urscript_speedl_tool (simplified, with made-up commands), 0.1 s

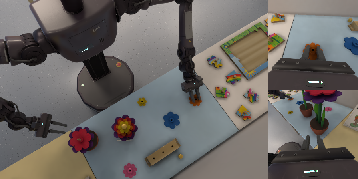R -349 1006 79, 81 58 -12, -15 0 -99, 24. L 361 1107 257, 36 56 -75, -90 0 -43, 24. Base. Camera 1127, 0 96 27, 100 0 0

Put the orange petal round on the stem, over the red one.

right: speedl(in_tool([0.000, 0.000, 0.000, 0.00, 0.00, 0.00]), a=5)
right: rq_move(198)
left: speedl(in_tool([0.047, 0.012, -0.036, 0.00, 0.00, 0.00]), a=5)
left: rq_move(255)
set_base([0.000, 0.000, 0.00])
